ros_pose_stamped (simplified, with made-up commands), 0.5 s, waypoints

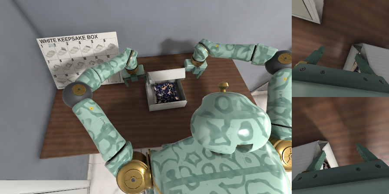R 610 -109 73, 2 9 -100, -5 -99 -9, 96. L 608 203 72, 2 -9 -100, 4 -100 9, 96. Base. Camera 108 194 764, 50 -4 -87, -13 -99 -2
right_pose: {position: {x: 0.6103, y: -0.1090, z: 0.0727}, orientation: {x: -0.999, y: 0.026, z: -0.011, w: 0.045}}
right_gripper: {position: 0.0957}
left_pose: {position: {x: 0.6076, y: 0.2032, z: 0.0723}, orientation: {x: 0.999, y: 0.018, z: 0.008, w: 0.046}}
left_gripper: {position: 0.0961}
base: {forward: 0.0000, left: 0.0000, turn_left: 0.000}

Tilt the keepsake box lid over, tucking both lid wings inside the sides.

right_pose: {position: {x: 0.6083, y: -0.1047, z: 0.0681}, orientation: {x: -0.998, y: 0.017, z: -0.039, w: 0.046}}
right_gripper: {position: 0.0980}
left_pose: {position: {x: 0.6061, y: 0.1987, z: 0.0669}, orientation: {x: 0.998, y: 0.013, z: 0.034, w: 0.045}}
left_gripper: {position: 0.0984}
